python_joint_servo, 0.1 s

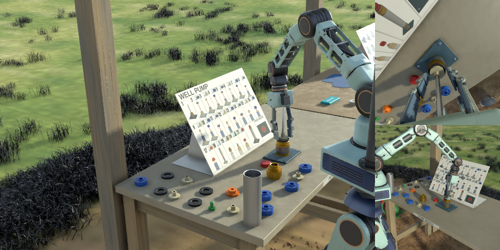R joints 2 51 -10 84 9 58 -7, 543 -75 903, -20 4 -98, -15 -99 -1, 57. Torso joints 424. Base. Camera -872 1195 1656, 81 -46 -35, -51 -86 -4
arm.servo_j([0.039, 0.897, -0.168, 1.459, 0.163, 1.004, -0.114])
arm.gripper.move(0.057)
torso.move(0.424)
base.move(0.000, 0.000, 0.000)

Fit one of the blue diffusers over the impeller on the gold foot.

arm.servo_j([0.035, 0.861, -0.169, 1.517, 0.162, 0.981, -0.117])
